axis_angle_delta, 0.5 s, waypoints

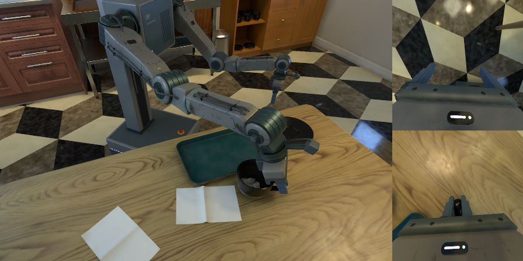R 844 -554 798, 39 4 -92, 11 -99 0, 16. L 724 239 574, 0 0 -100, 0 -100 0, 110. Camera 789 -983 1330, -32 68 -67, 91 41 -2

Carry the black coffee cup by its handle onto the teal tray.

right position: -0.2 0.0 3.1; gripper: 0.0
left position: 0.0 0.0 0.0; rotation: -0.66 -0.72 -0.20 0.1
